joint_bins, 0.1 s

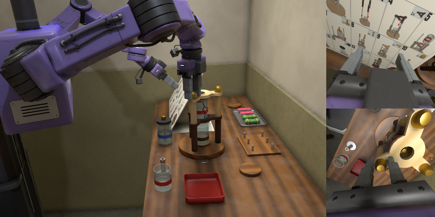R joints 114 22 66 90 86 91 -87, 517 -62 239, 0 0 -100, 87 50 0, 36. L joints 137 54 22 124 28 43 -99, 556 270 187, 71 -4 -71, -5 -100 0, 80. Torso joints 756. Camera 173 -906 541, 25 90 -36, 95 -29 -7

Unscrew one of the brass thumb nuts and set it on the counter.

127 128 129 128 127 129 172 99 128 128 128 128 128 128 128 217 128
